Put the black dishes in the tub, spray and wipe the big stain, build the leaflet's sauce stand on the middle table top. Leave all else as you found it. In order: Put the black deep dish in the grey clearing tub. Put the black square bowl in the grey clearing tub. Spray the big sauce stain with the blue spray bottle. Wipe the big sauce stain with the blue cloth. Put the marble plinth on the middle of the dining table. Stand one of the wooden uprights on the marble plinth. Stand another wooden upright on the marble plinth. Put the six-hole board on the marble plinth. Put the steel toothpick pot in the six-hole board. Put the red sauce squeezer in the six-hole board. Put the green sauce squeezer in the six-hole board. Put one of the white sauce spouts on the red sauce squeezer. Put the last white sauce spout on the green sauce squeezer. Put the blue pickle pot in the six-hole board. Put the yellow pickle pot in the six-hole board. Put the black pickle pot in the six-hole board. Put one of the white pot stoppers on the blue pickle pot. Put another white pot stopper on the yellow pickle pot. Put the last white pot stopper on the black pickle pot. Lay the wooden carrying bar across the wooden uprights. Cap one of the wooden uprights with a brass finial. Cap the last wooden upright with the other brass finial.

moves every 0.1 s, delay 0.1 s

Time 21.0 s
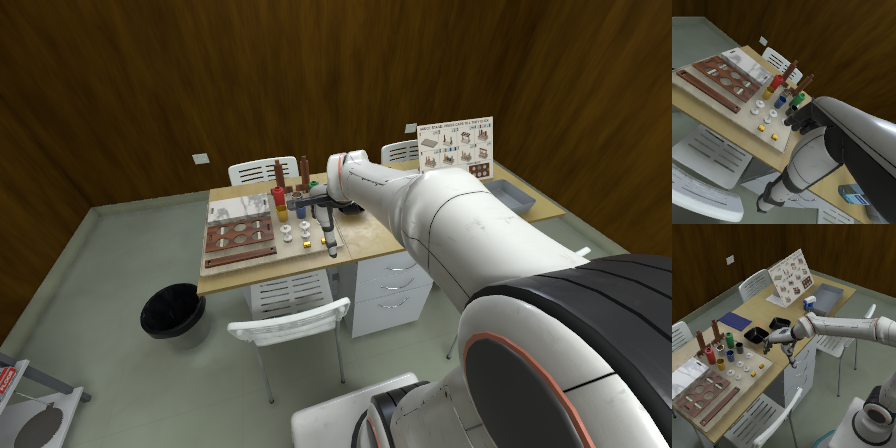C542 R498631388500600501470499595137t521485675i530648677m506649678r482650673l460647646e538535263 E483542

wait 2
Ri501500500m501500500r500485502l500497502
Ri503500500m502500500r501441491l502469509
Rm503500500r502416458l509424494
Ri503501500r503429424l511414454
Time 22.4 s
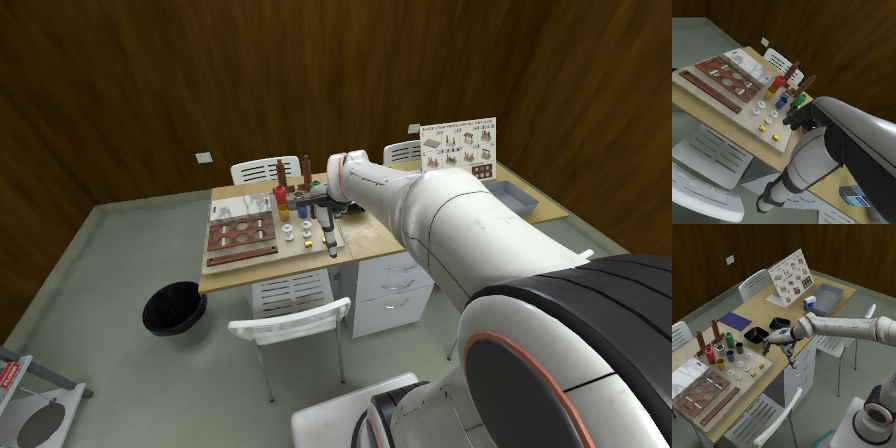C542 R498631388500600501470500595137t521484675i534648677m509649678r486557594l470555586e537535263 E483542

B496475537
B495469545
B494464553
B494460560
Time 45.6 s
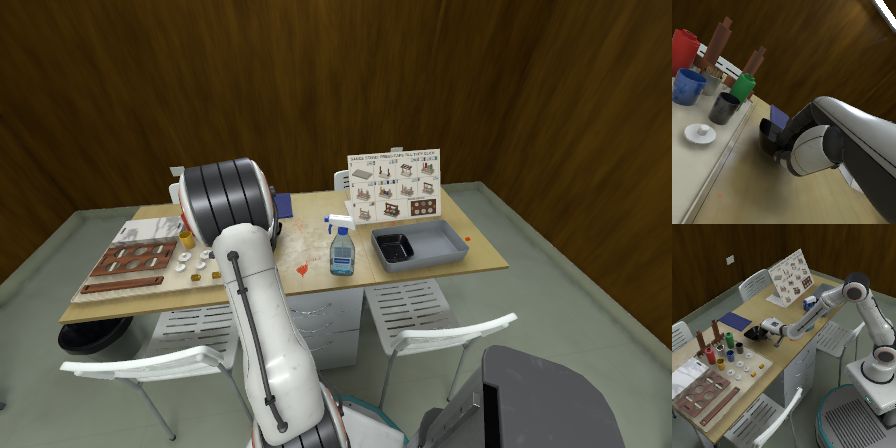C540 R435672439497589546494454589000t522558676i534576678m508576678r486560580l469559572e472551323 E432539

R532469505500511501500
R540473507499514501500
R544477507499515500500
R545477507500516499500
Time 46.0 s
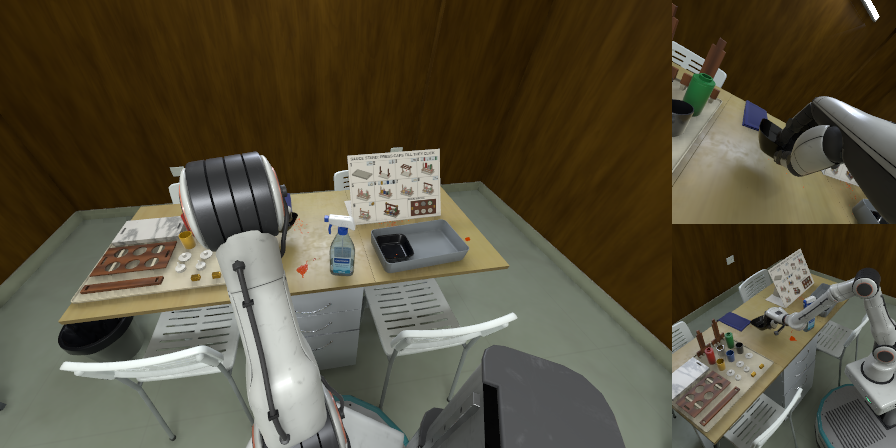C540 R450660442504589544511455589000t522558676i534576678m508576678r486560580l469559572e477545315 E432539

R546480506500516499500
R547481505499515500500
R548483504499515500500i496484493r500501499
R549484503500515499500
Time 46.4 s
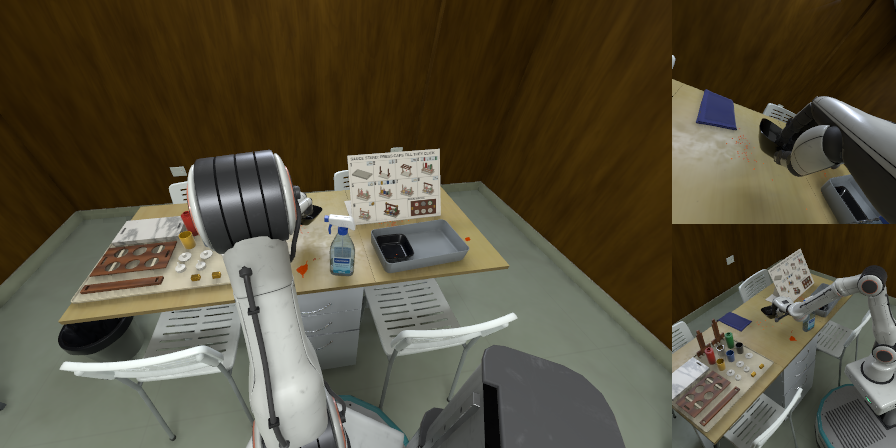C540 R471651444513590541531457585000t522558676i534576678m508576678r486560580l469559572e482543312 E432539

R549487502500514499500
R549488501500514499500
R550489500500514499500
R551492499500514499500
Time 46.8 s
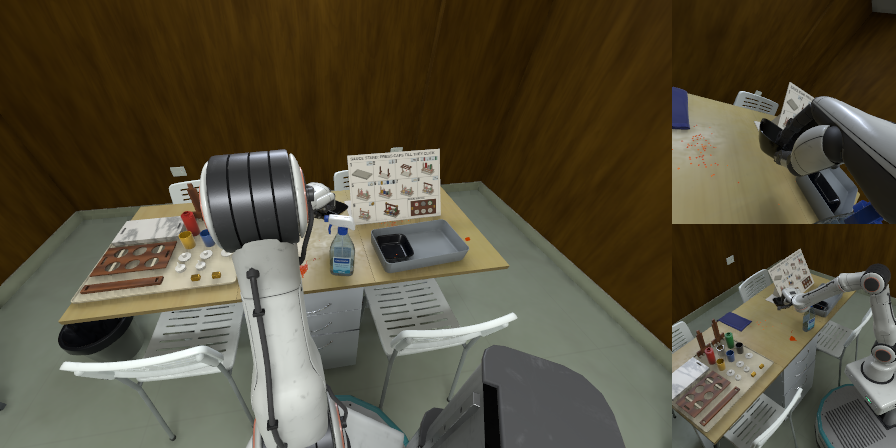C540 R493646445521590537548457576000t521558676i533576678m508576678r486561579l469559572e485542311 E432539

R550494499499513500500
R550495499499513500500
R550496498500512499500
R550498497500512499500
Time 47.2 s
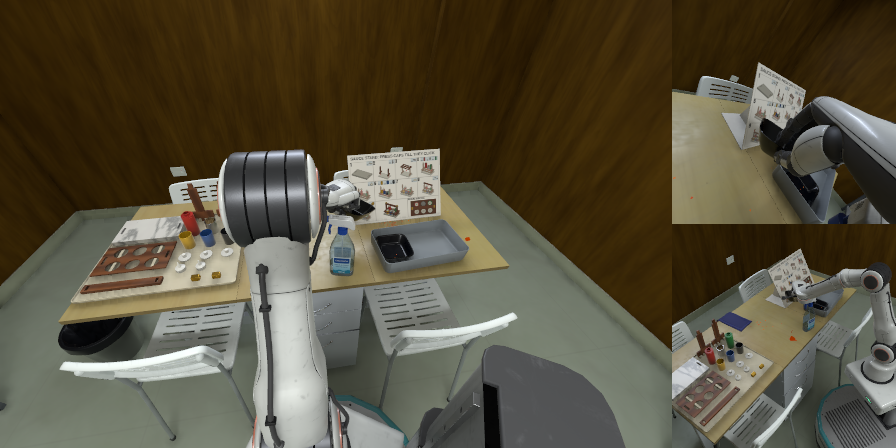C540 R515644445526591531563459566000t521558676i533576678m508576678r486561579l469559572e489542313 E432539

R550500496500512499500
R550500496500511499500
R549500496500511499500
R550501496500512499500
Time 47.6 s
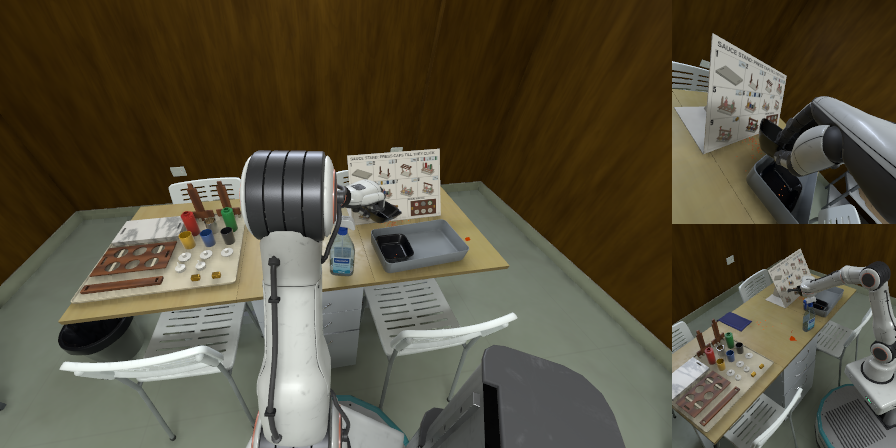C540 R538644443531591526573460555000t521558676i533576678m508576678r486561579l469559572e494544316 E432539

R550502496500511499500
R550502496500511499500
R550501496500511499500
R550501497500512499500
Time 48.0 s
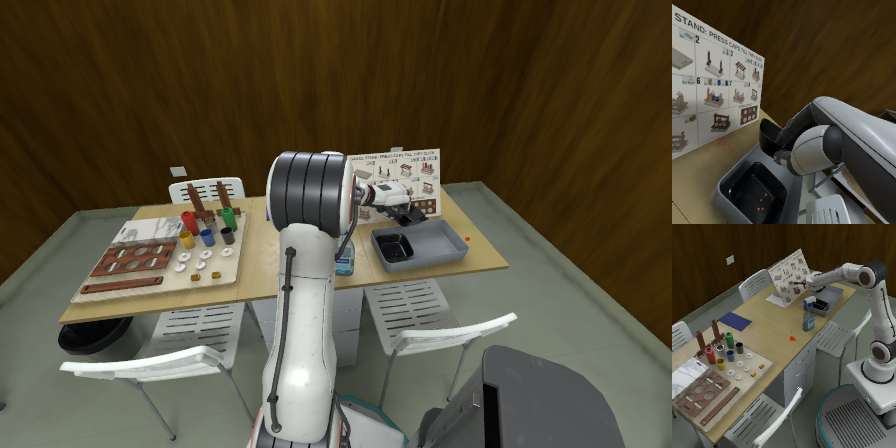C540 R561645442535592519582460542000t521558676i533576678m508576678r486561579l469559572e499547322 E432539

R549500498500512500500
R549501499500512499500
R547503498500511499500
R540506499500509499500
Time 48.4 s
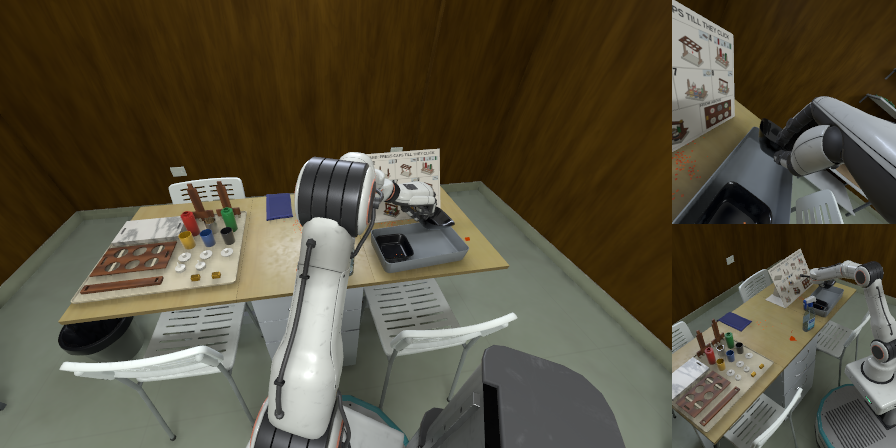C540 R583646441537592512588461527000t521558676i533576678m508576678r486561579l469559572e506553329 E432539

R525510499500506499500
R508515499
R499510500
hold
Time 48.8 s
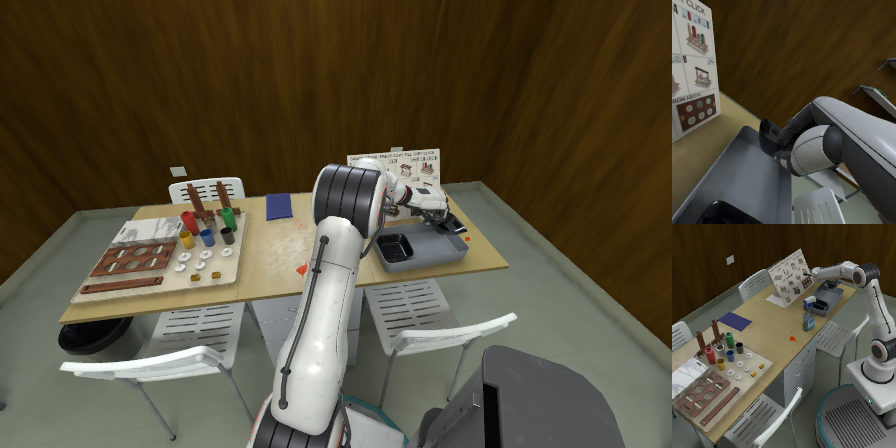C540 R592652440537592509590462521000t521558676i533576678m508576678r486561579l469559572e511558334 E432539

hold
hold
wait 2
R498499499
hold
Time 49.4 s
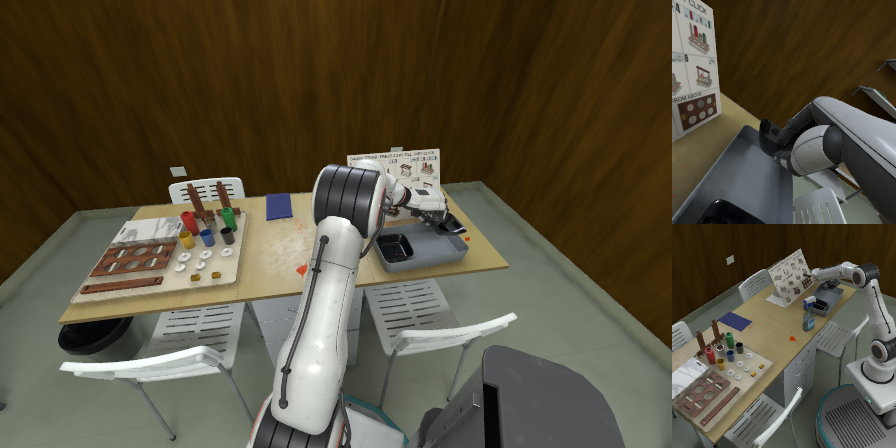C540 R592652440538592509590461521000t521558676i533576678m508576678r486561579l469559572e511558335 E432539

hold
R499499500
hold
Rt503527488i497483493m499485492
R498506499
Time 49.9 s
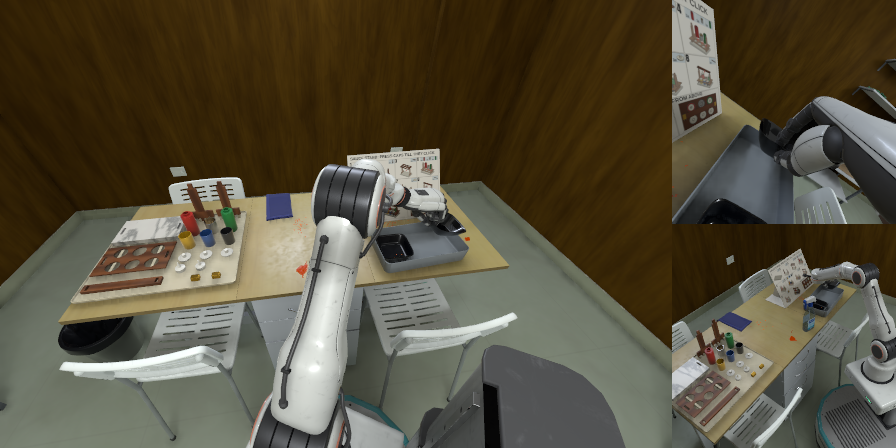C540 R592652441538592509590461521000t521558676i533576678m508576678r486561579l469559572e511558335 E432539

R497520498
R496532498
R497537499500500500500
R498535499500500502500
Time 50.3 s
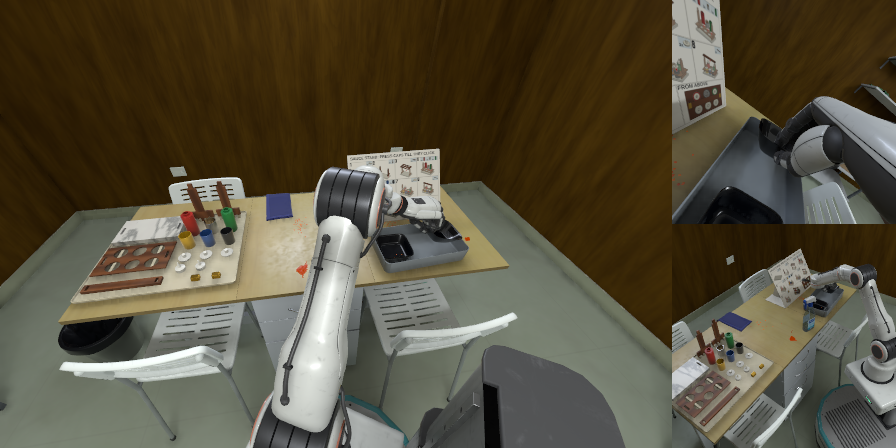C540 R591662440538592509590461521000t521558676i534576678m508576678r486561579l469559572e511561337 E432539

R500529499499500503500
R500521499499500503500
R500516500500500503500
R500510499500500503500
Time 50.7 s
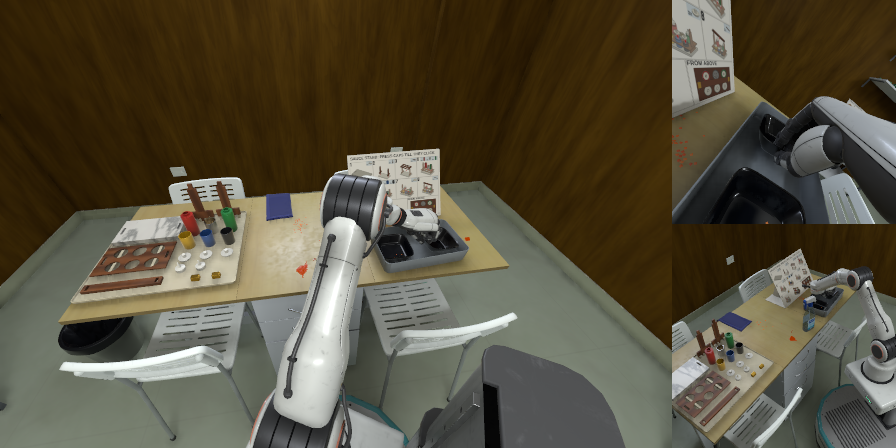C540 R590675440534594508591465521000t521557676i534575678m508576677r486561579l469559572e513566342 E432539

hold
R499500499
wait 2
R499500499t501516495i498493497m500493497
R499501499t500501500i500499500m500499500
Rt500499500i500501500m500501500
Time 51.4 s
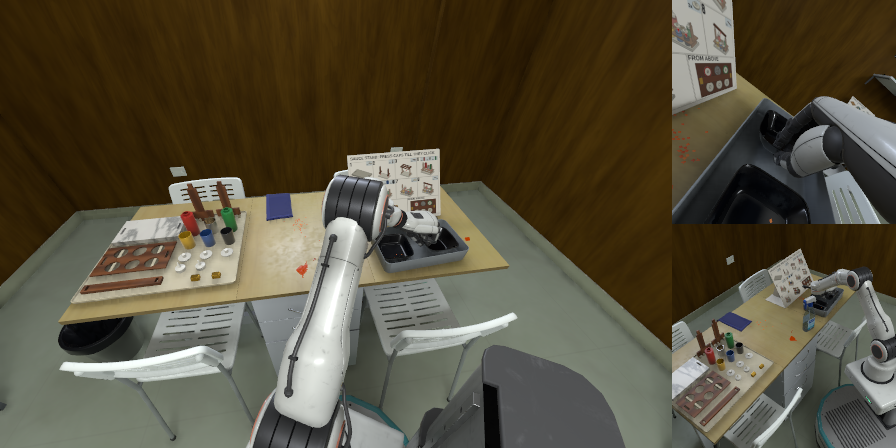C540 R590677440532594508592467521000t521556676i534575678m508575677r486561579l469559572e514567343 E432539

Rt500499500i500502500m500502500
Rt500499499i500502499m500502499
Rt500498499i500503500m500503500
Rt500494499i500508500m500507500r500498505l501498503
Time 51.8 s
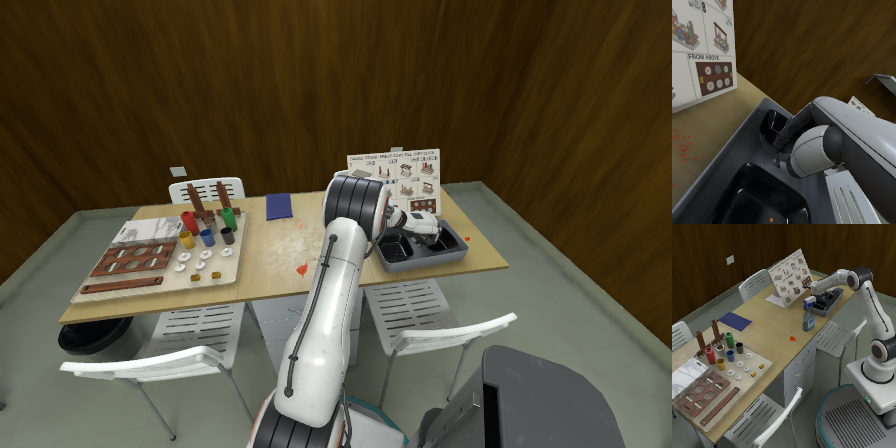C540 R590677440532594508592467521003t521553677i534577677m508577677r486561579l469559572e514568343 E432539

R499497500t500494500l501496505
R497489499t500496501m501505501r500498510l501497506
R494480498t500499501i500502501r500498507l501497505
R492473498r500500505l501500506
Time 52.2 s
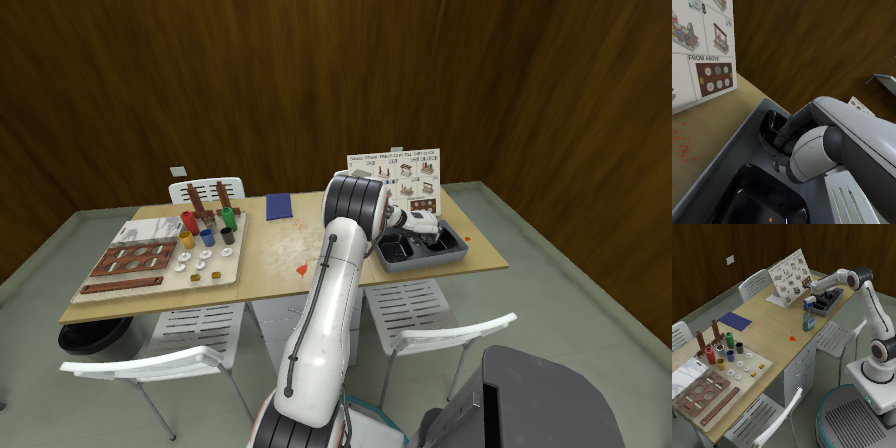C540 R590675440532595508592467521016t521547676i534584677m508584677r486558585l469556577e514567342 E432539

R492470498r500500503l501500505
R493468498r500500503l500501504
R496468499
R498474499r500499502
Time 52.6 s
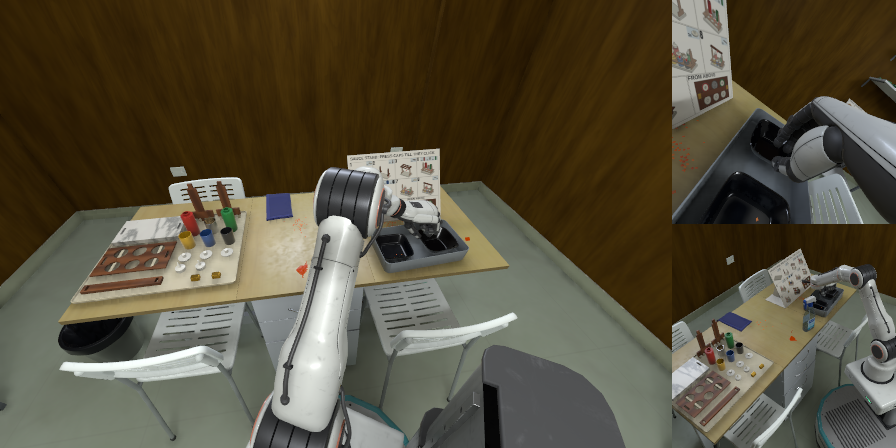C540 R587663439532594508592467522017t521547677i534585678m509585678r486558592l470555584e511560337 E432539

R499482499
R499491499
hold
hold
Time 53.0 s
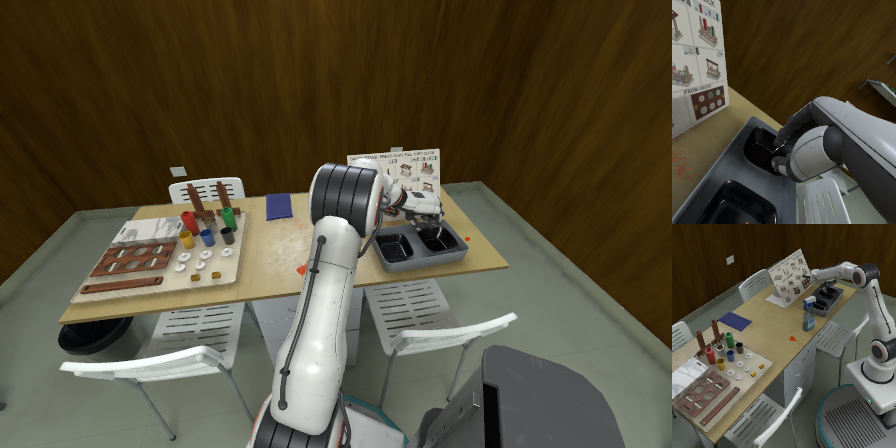C540 R586655439532595508592467522017t521547677i534585678m509585678r486557593l469556584e510558334 E432539

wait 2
Rt500499500i500503501m500499499
Rt500486503i499519504m499491492
Rt500463503i498541503m498475465
Rt500447500i494552499m499479444
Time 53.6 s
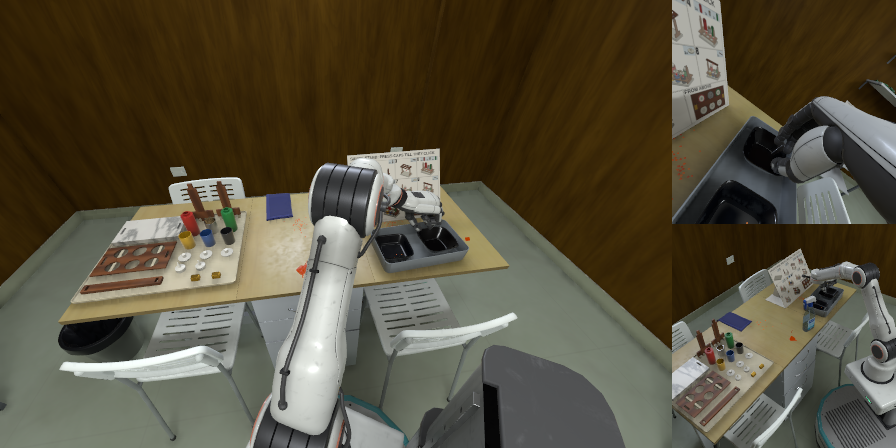C540 R586655439532595508592467521027t521540679i533597681m508579672r486557593l469556584e510558334 E432539

Rt500452495i490543494m501489443
Rm502500467
Ri494508497m501500488
Rt500496499m500501495
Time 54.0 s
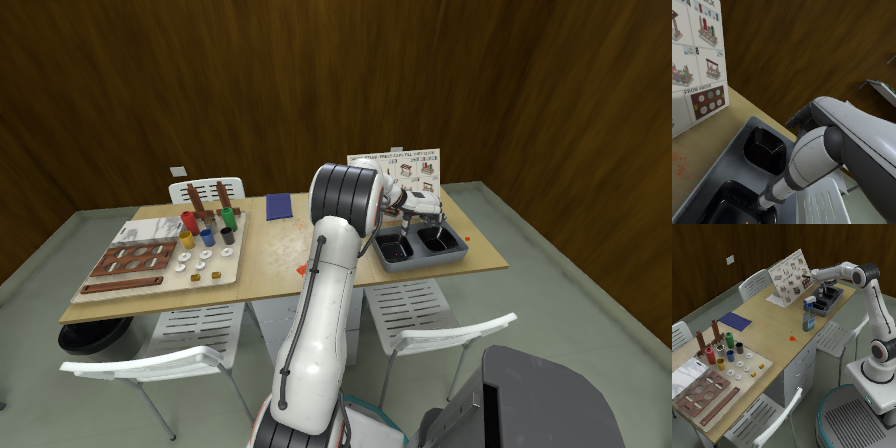C540 R586655439532595508592467521095t521487676i524645678m509561610r486557593l469556584e510558334 E432539

Rm500501496
hold
hold
R491493490503502501500t500510502i499495502
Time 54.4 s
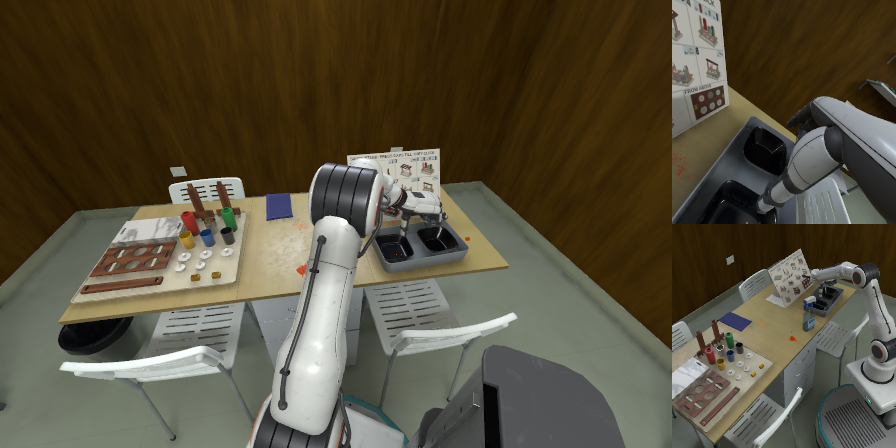C540 R586655439532595508592467521100t521484675i522648676m509562606r486557593l469556584e510558334 E432539

R482487480507503502500t500512502i499489502
R474482471510503502500t500512501
R470481467510503503500t500511500i500489500
R467481466509503503500t500510500i500490500
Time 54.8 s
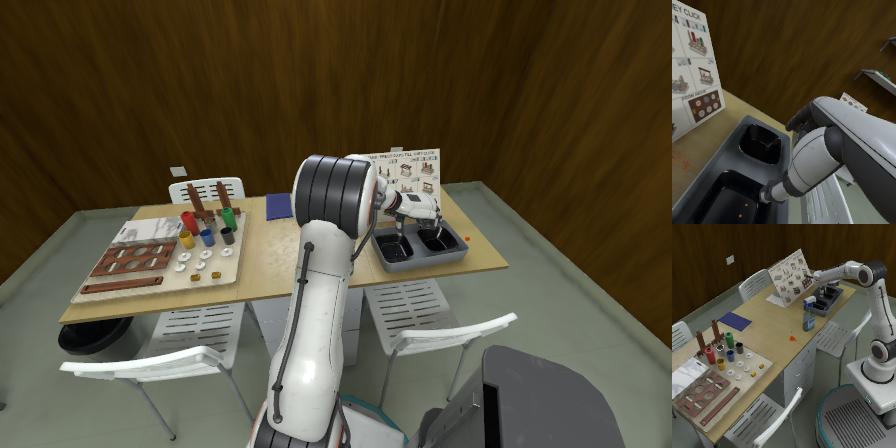C540 R578649430530594518594468514081t521497677i521637679m509562605r486557593l469556584e506550325 E432539

R467482466507504503500t500505501i500494501m500500499r500500499l501500499
R465482466506503503500t500500499i500501500m500500501r500500501l501500500
R464482467505503503500t500499500i500501500m500500501
R463483469504503503500t501512500i501488500m500500498r500501498l500500498
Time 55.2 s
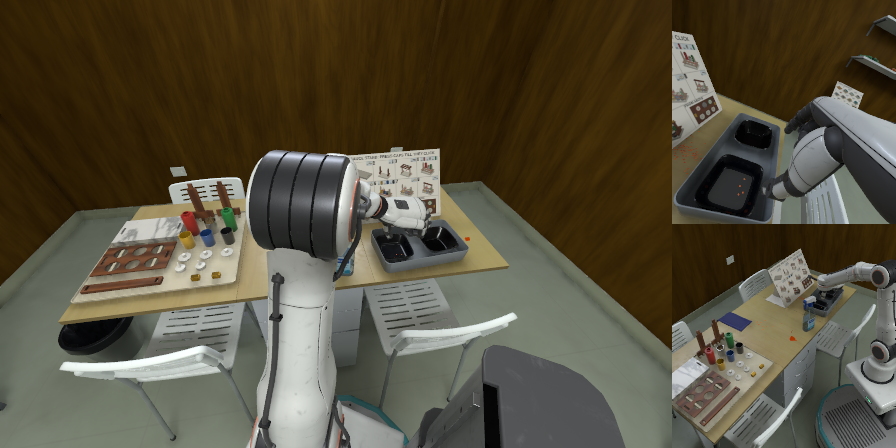C540 R563641416527592528595470506072t521503677i521630679m509562606r486557593l470556584e499540307 E432539

R461483471504502503500t500501500i500501499m500500499r499500500l500500501
R460483473504502504500i500503500l500500501
R458483476504502504500t500495499i500504499m500500501r500500501
R455484481504501504500t500499500m500500501
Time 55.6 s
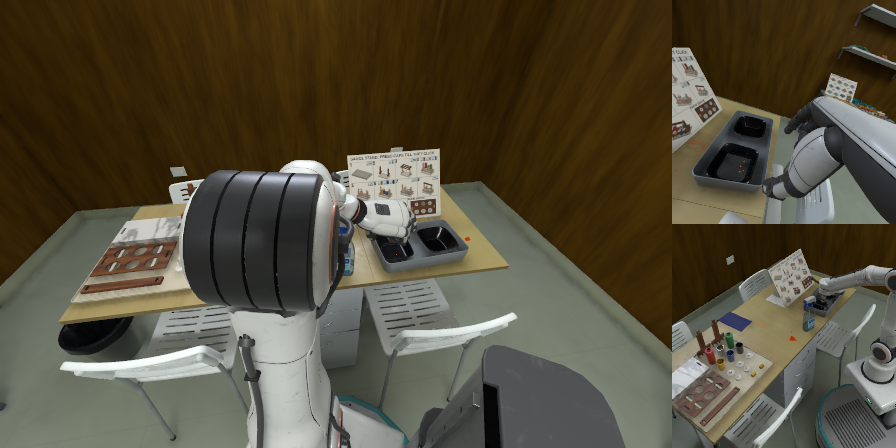C540 R546634404525590535596474500069t521506677i521630678m509562605r485557594l470556585e494536290 E432539

R454485486504501505500
R453486492505501506500
R452488498505501506500
R454490506506501506500
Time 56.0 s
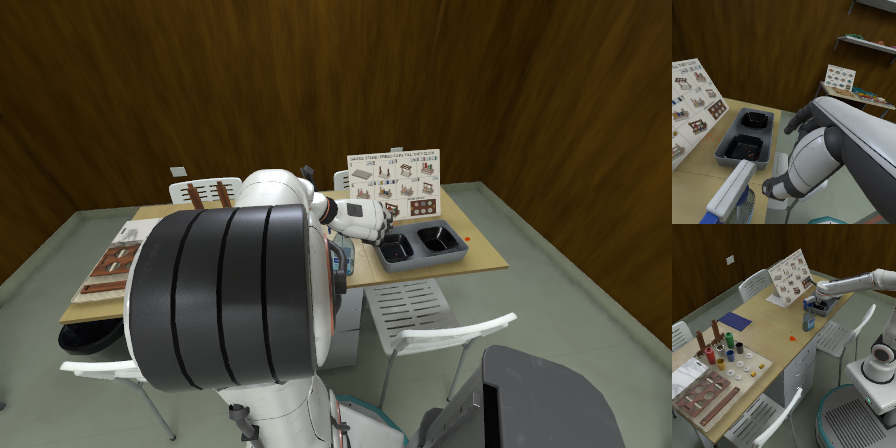C540 R526627399520588542598480496068t522506677i521627678m509562605r486557594l470556585e493535277 E432539

R458491511506501507500
R469494511504501506500
R479495509503500504500
R489498506
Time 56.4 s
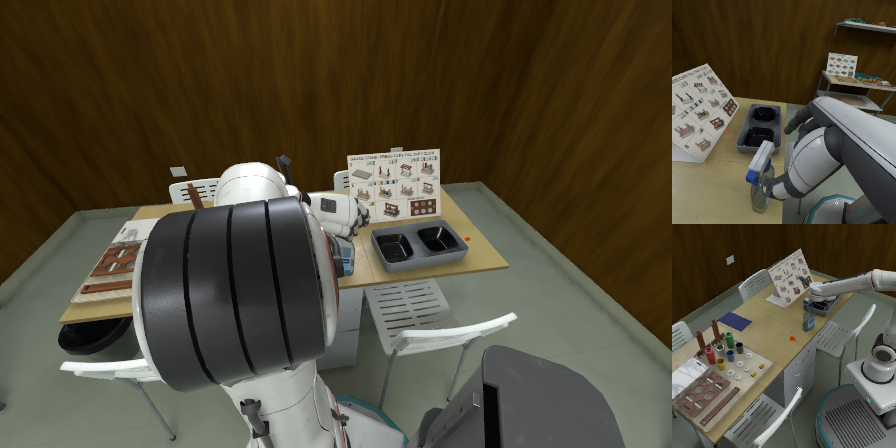C540 R510624403515586549599487492068t522506677i521627678m509562605r486557594l470556585e493535278 E432539

R496499502
hold
hold
hold
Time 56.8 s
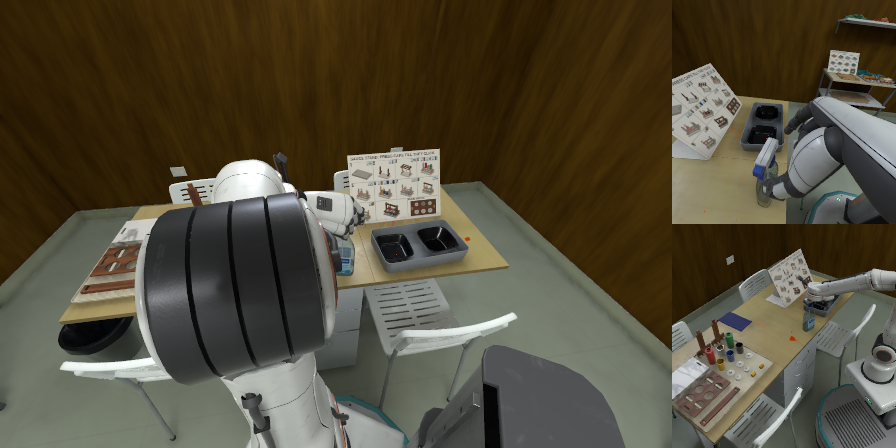C540 R508623404514586549599489492068t522506677i521627678m509562605r486557594l470556585e493535279 E432539

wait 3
R501500500
hold
R500500499
hold
hold
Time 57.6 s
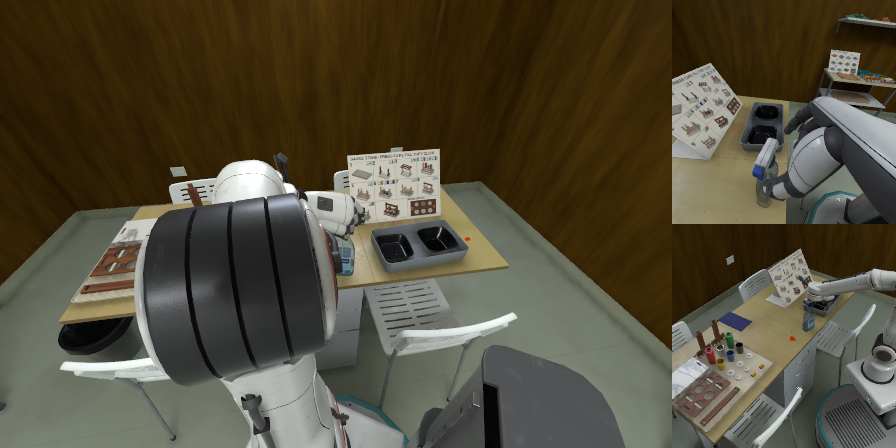C540 R508624404513586549599489493068t522506677i521627678m509562605r486557594l470556585e493535279 E432539

R501508505
R503517509
R504522512
R504521512
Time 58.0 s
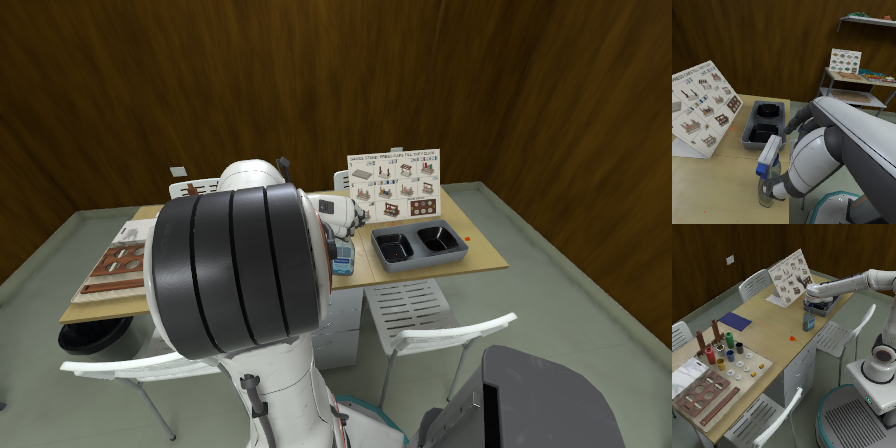C540 R509629407514586549599489493068t522506677i521627678m509562605r486557594l470556585e492535282 E432539

R503517510
R502513507
R501506503501501500500
R500501500
